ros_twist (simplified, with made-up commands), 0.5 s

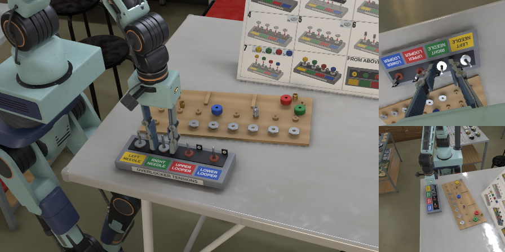R 449 -99 51, 0 0 -100, -99 -13 0, 35. Base. Camera 1003 -885 870, -40 66 -63, 88 46 -8

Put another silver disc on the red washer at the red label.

twist: {linear: {x: 0.002, y: 0.014, z: 0.081}, angular: {x: 0.00, y: 0.00, z: 0.02}}
gripper: {position: 0.035}
cmd_vel: {linear: {x: 0.000, y: 0.000}, angular: {z: 0.000}}
